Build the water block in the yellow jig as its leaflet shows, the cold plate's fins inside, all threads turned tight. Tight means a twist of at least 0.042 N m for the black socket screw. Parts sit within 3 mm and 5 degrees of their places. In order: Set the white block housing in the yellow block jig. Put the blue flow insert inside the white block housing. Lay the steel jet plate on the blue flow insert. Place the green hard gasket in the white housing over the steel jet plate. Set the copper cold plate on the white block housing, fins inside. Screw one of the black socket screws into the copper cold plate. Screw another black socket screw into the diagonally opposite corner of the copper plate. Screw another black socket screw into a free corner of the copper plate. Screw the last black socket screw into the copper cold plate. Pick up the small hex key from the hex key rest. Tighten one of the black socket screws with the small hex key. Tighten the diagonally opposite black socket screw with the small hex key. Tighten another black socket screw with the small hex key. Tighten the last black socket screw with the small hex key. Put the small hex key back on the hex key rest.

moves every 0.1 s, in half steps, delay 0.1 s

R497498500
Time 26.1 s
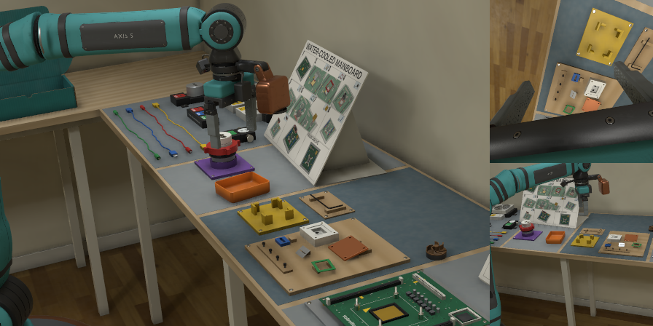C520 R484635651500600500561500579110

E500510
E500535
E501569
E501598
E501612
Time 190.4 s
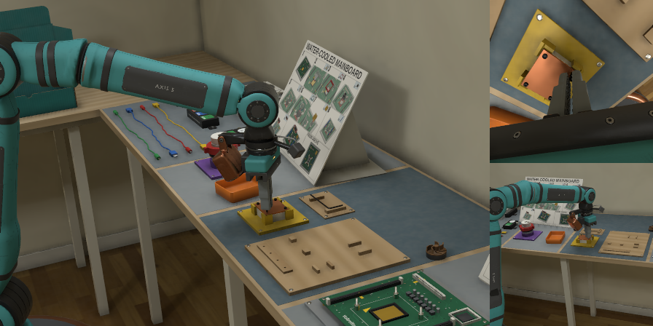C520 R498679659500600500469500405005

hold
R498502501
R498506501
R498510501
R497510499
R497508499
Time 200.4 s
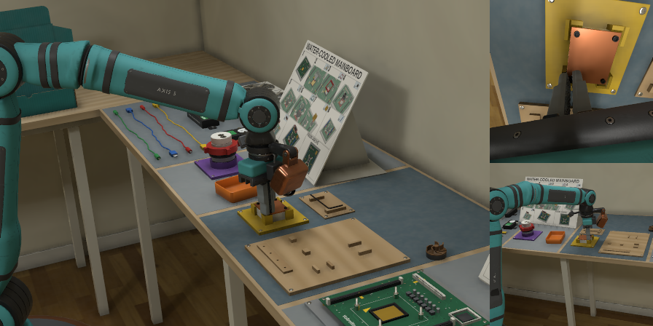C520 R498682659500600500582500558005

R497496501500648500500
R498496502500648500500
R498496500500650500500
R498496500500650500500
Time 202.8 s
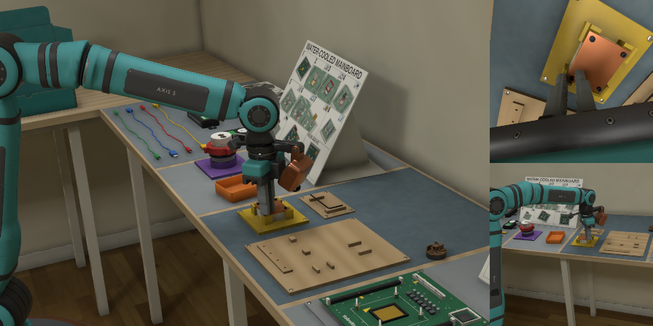C520 R498682659500600500542500591012

R498496499500350500500
R498496500500350500500
R498496500500350500500
R498498499502350501500
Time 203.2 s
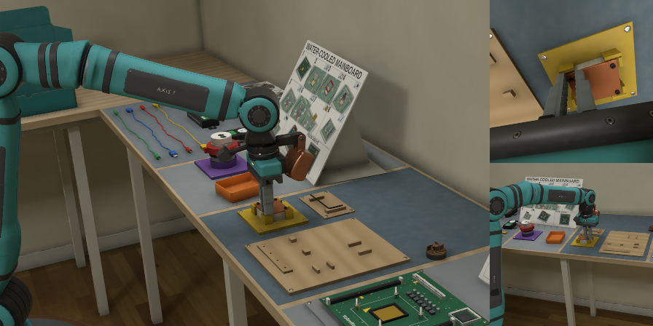C520 R498682659500600499463500593012

R498498499502350501500
R497498500500352500500
R498496501500352500500
R498496501500352500500
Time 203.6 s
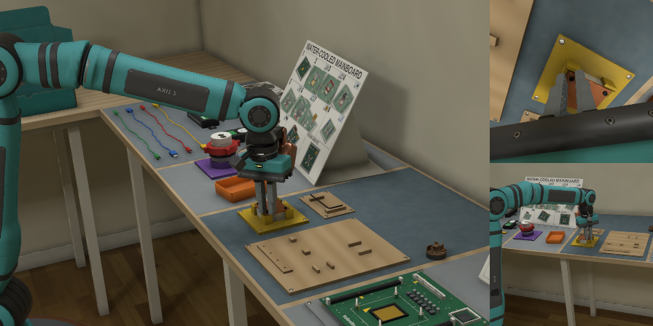C520 R498682659500600500407500538012

R498496500500350500500
R498498498500350500500
R496498499500350500500
R498498499500356500500
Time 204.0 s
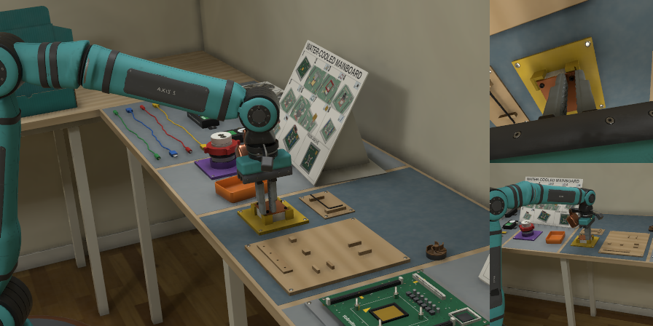C520 R498682659500600500408500460012

R497498500500374500500
R497496500500402500500
R497496499500438500500
hold
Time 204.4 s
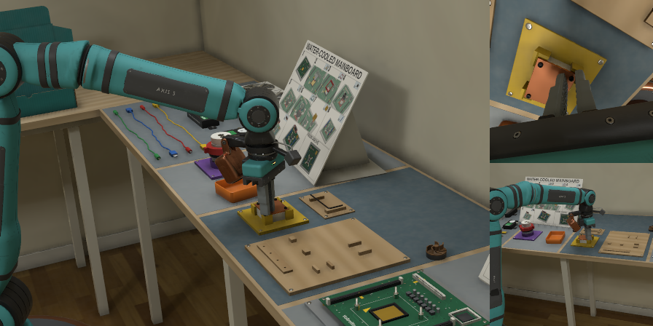C520 R498682659500600500457500410012

hold
hold
hold
R498498501500526500488
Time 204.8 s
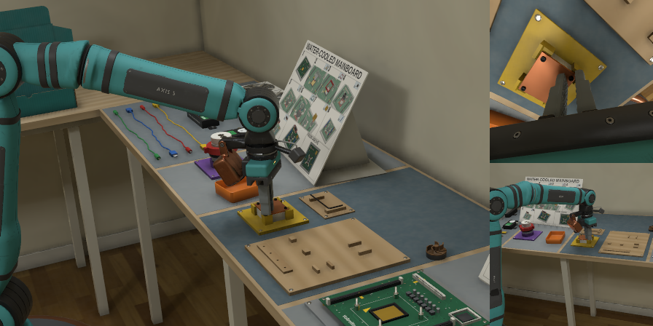C520 R498682659500600500470500405012

R498498501500554500500
R498498501500592500500
R498498501500618500500
R498498501500638500500
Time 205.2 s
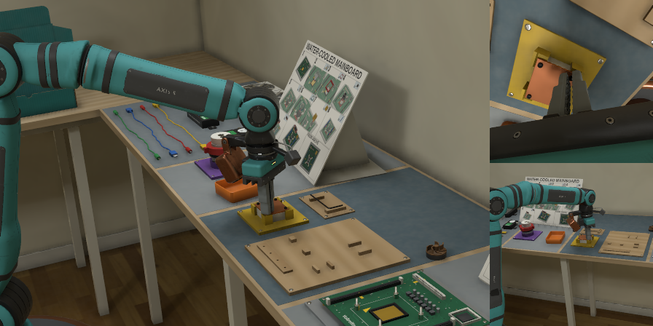C520 R498682659500600500443500418005

R497498500500646500500
R498498499500648500500
R498498499501648498500
R498498499501650498500
